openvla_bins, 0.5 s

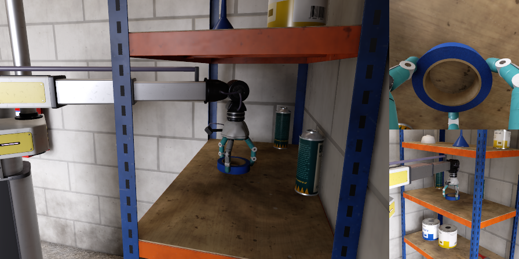R 136 114 942, 0 98 22, 45 -20 87, 103, tips 0 -63 147, 51 28 147, -51 28 147. Camera 361, 0 -98 -22

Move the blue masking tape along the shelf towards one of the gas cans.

116 149 36 128 155 134 158 128 128 128 128 128 128 128 128 128
